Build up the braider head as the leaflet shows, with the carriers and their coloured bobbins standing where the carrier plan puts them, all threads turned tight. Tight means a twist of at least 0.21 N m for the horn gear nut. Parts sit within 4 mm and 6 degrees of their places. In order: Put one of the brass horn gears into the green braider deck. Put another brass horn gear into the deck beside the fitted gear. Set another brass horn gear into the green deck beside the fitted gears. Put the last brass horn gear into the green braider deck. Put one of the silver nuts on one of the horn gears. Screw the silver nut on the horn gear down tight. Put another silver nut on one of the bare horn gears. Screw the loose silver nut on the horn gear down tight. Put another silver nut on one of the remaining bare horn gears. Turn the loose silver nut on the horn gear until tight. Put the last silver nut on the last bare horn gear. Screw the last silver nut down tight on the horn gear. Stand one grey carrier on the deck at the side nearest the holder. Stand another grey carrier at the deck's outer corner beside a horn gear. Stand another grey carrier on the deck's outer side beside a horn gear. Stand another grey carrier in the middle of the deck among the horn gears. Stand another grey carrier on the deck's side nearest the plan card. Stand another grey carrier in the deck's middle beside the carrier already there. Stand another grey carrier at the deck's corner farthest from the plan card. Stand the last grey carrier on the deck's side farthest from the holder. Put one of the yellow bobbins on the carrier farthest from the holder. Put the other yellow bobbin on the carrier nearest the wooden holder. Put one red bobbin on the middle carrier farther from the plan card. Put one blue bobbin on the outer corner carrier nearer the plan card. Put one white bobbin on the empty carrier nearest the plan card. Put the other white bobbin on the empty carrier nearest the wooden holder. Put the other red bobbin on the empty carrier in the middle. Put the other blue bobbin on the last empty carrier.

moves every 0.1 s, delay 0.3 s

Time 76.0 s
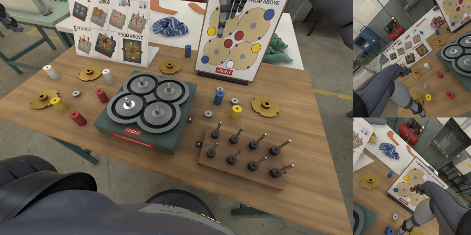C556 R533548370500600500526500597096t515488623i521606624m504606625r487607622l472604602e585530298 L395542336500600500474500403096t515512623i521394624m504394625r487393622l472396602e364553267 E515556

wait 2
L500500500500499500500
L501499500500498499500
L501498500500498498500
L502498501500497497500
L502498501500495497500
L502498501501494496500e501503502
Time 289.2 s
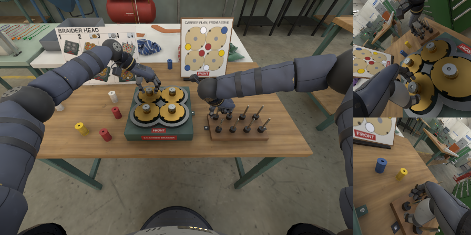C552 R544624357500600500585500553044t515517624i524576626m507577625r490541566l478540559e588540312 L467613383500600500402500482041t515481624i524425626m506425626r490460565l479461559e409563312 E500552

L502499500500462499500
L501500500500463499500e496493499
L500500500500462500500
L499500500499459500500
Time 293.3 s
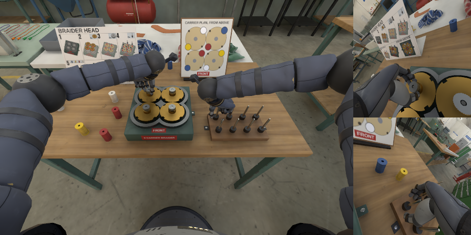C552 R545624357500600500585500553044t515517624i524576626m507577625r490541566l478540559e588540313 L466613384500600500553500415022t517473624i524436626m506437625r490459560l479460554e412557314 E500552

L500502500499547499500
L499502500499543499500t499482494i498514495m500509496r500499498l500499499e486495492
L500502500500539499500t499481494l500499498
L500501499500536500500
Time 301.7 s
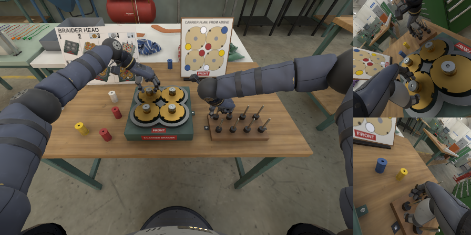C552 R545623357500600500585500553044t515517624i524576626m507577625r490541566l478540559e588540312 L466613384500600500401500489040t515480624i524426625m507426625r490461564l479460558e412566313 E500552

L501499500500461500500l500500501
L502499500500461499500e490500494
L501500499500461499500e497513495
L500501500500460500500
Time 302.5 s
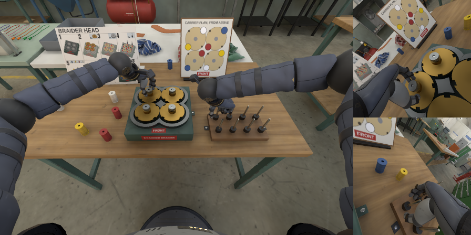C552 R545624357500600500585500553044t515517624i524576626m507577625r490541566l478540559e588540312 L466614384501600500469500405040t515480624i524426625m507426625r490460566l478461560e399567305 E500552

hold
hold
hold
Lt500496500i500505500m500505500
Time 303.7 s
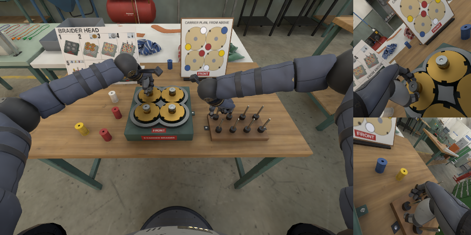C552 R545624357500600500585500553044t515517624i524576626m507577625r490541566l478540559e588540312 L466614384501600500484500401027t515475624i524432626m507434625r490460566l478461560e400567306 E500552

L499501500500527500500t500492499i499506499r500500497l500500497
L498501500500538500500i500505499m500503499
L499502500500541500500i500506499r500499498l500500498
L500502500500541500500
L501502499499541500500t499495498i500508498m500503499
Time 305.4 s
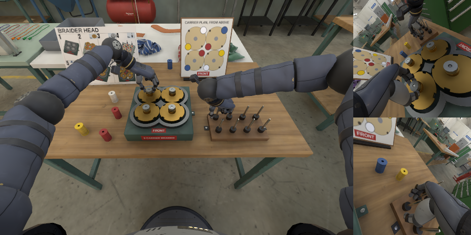C552 R544624356500600500585500553044t515517624i524576626m507577625r490541566l478540559e588540312 L466613385501600501400501491022t517472624i523434625m505437625r490459559l478459553e413568312 E500552

L499502497499500501500t500504500i500497500m500496500
Lt500506500i500495500m501492500r500500501
Lt499506501i500493500m501488501r500500502l500501502
Lt498504500i500494499m501492500r500500503l501502503
Li500498499m500497500r500500503l501501504
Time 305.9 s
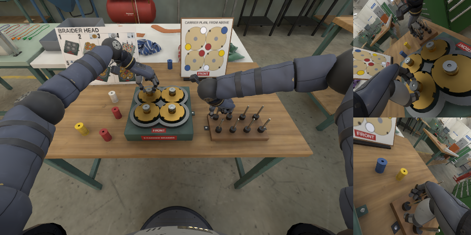C552 R545624357500600500585500553044t515517624i524576626m507577625r490541566l478540559e588540312 L466613385501600501400501491026t517474624i523431626m505435624r490459560l478459554e413568313 E500552

Ll501501503
Lt499501500i500501500r500500502
L500499499r500500502l500500501
L500499498500494500500l500500501
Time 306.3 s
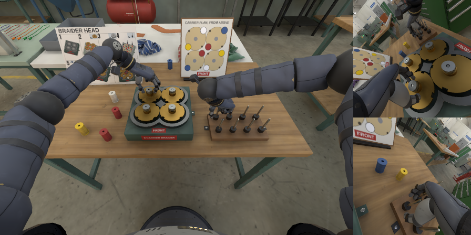C552 R545624357500600500585500553044t515517624i524576626m507577625r490541566l478540559e588540312 L466614384500600500400500491040t516480624i523425625m506425625r490459563l479461558e413568313 E500552

L500500499500476500500r500501501e475501489
L499501499500461500500r500501501
L499500499500458500500
L500500499500459500500
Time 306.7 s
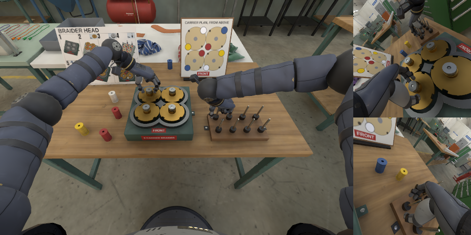C552 R544624357500600500585500553044t515517624i524576626m507577625r490541566l478540559e588540312 L466614384500600500403500475040t515481624i523425625m506426625r490459565l479461559e408568310 E500552

L502500499500459500500e489505492
L502500499500458499500e499514496
L500499501500468499500
L500499501500485500500
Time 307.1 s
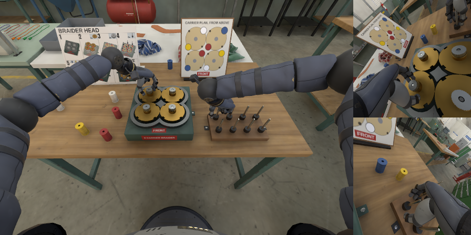C552 R545624357500600500585500553044t515517624i524576626m507577625r490541566l478540559e588540313 L466614384499600500431499428040t515481624i523425625m506426625r490460566l479461559e400567306 E500552

hold
L500500500500500500500
hold
Lt500495500i500504500m500504500
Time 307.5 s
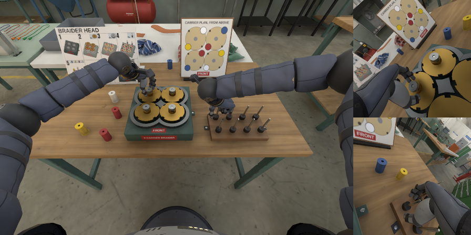C552 R545624357500600500585500553044t515517624i524576626m507577625r490541566l478540559e588540312 L466614384500600500462500408040t515481624i523425625m506426625r490460566l479461559e399571305 E500552

hold
Lm500504500
Lt500496500i500504500m500504500
Lt500497500m500504500
Lt500497500i500504500m500504500
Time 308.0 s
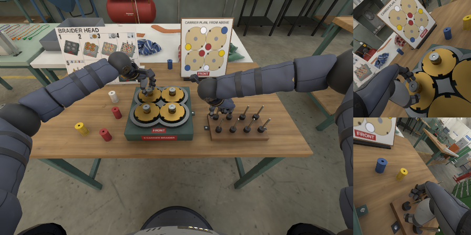C552 R545624357500600500585500553044t515517624i524576626m507577625r490541566l478540559e588540312 L466613384501600500461500408034t515478624i523428625m506429625r490460566l479461559e399571305 E500552

Lt500496500i500504500m500504500
Lt500501500i500499500m500504500
Lm501502500
Lt500492498i500504499m500502499r500500499l500500499
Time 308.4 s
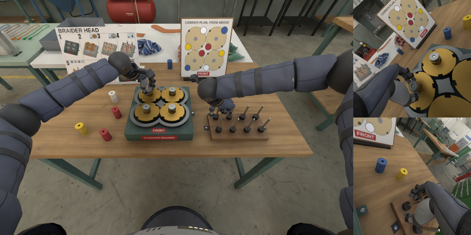C552 R545624357500600500585500553044t515517624i524576626m507577625r490541566l478540559e588540312 L466613384501600500461500408027t515474624i524432625m506433625r490460566l479461559e399571305 E500552

Lr500500498
Lm500502499l500499498
Lt501494499m500503499r500499498
hold
L500501500500505500500l501500499
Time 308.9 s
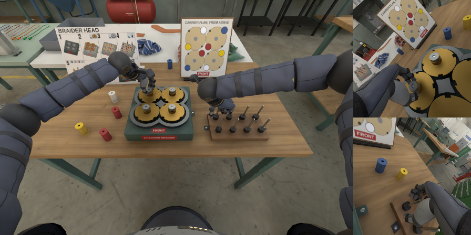C552 R545624357500600500585500553044t515517624i524576626m507577625r490541566l478540559e588540312 L466613384501600500461500408024t515472624i524433625m506435625r490460565l479461559e399571305 E500552

L500501500500513500500r500500499
L500501500500518500500
L499501500500519500500t499494499
L499501500500519500500t498493498i499504499m500503499
L500501500500520500500
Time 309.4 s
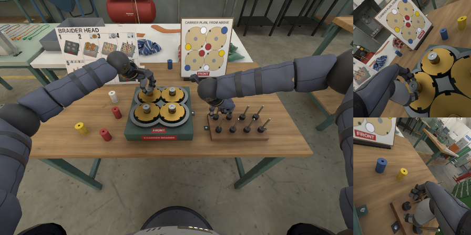C552 R545624357500600500585500553044t515517624i524576626m507577625r490541566l478540559e588540312 L466613384501600500453500412023t516472624i524433625m506435625r490459563l479460557e399570305 E500552

L500501500500520500500
L500501500499519500500t497493498i500506499m500503499
L501501499499519500500t496491498i500507499m501504499
L501501499500520500500
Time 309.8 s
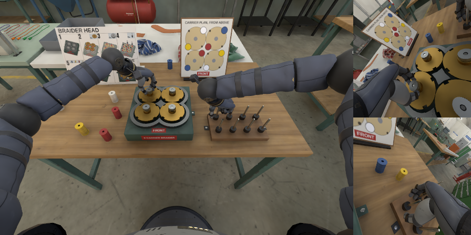C552 R545624357500600500585500553044t515517624i524576626m507577625r490541566l478540559e588540312 L466613384500600500427501432023t517472624i523432625m506436625r490459563l479460557e400571305 E500552

L502501498500520500500t500491498i499510498r500500499l500500499
L502501497500519500500t501490497i499511497m500504498
L502501496499515500500t501489497i499512497
Lt500488497m500503499r500500499
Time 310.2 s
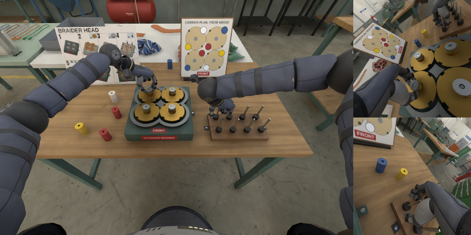C552 R545624356500600500585500553044t515517624i524576626m507577625r490541566l478540559e588540312 L466613385501600500412501452020t514469623i524431626m506437624r490459563l479460557e404571307 E500552

Lt500487496m500504499l500500499
Lt500485496
Lt501484495i499511497m500505498
L500501497500506501500
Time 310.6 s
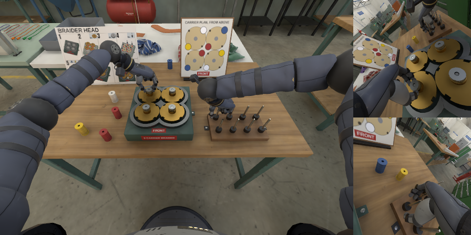C552 R545624356500600500585500553044t515517624i524576626m507577625r490541566l478540559e588540312 L466613385501600500405501470020t515470624i523433625m506438624r490459562l479460556e408571309 E500552

L501501496500513501500t502482495i499512497m500507498r499499499l500499499
L501502496499518501500t501481494i499513496m501507497
L501502496499520501500t501480493m501507497
L501502496499520501500t499479493i498514496m501507497r500500499
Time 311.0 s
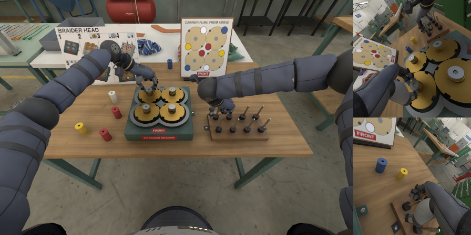C552 R545624356500600500585500553044t515517624i524576626m507577625r490541566l478540559e588540312 L466613385501600501403501476019t515470624i523433625m505438624r490459561l479460555e409571310 E500552

L501501495499520501500t498477492i498515496
L500501494499520501500
L500502494499520501500t498475490i499517495m500507497r500499499l501500499
L500502494499515502500
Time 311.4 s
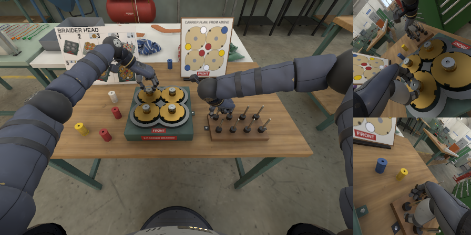C552 R545624356500600500585500553044t515517624i524576626m507577625r490541566l478540559e588540312 L466613385502600501400501503019t517470624i523433625m505440624r490459560l478459554e417568314 E500552

L499502493499508502500t497473489i499519494m501507497
L499502494t497472489i498519494r500500499
Lt501470488i498516496m501509495
Lt501469487i498516495l500500499
